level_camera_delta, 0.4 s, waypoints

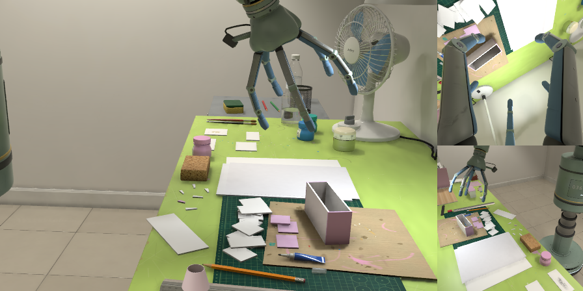R 170 212 990, 47 85 24, 86 -50 12, 169, tips 0 -91 191, 86 -28 191, 53 73 191, -53 73 191, -86 -28 191. Camera 455, 0 29 96, 100 -2 0

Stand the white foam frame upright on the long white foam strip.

R544535440483516498501t500500500i500500500m500500500r500500500l500500500
